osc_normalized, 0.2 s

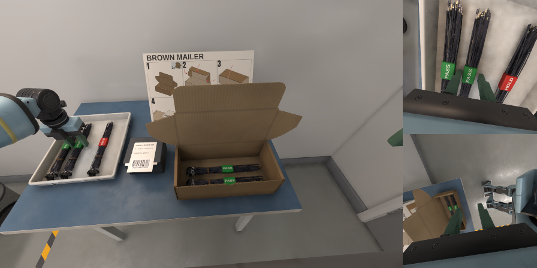R 284 -259 373, 0 0 -100, -100 0 0, 36. L 620 441 21, 1 0 -100, 4 -100 0, 37. Base. Camera 193 -5 526, 66 -4 -75, -6 -100 0

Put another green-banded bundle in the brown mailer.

[0.000, 0.000, 0.000, 0.000, 0.000, 0.000, 0.35, 0.000, 0.002, -0.002, 0.001, 0.000, 0.002, 0.99, 0.000, 0.000, 0.000]
